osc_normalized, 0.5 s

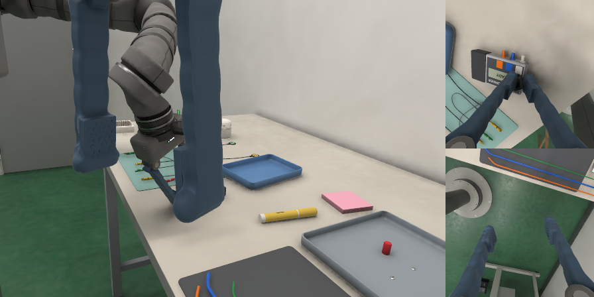R 399 -420 242, 0 0 -100, 67 -74 0, 85. L 453 -37 30, 27 23 -93, -70 -62 -36, 11. Camera 411 -622 320, 19 93 -31, 98 -19 5

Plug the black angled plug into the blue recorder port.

[0.000, 0.000, 0.000, 0.000, 0.000, 0.000, -0.37, 0.023, 0.019, 0.034, -0.313, 0.359, -0.001, 0.80]
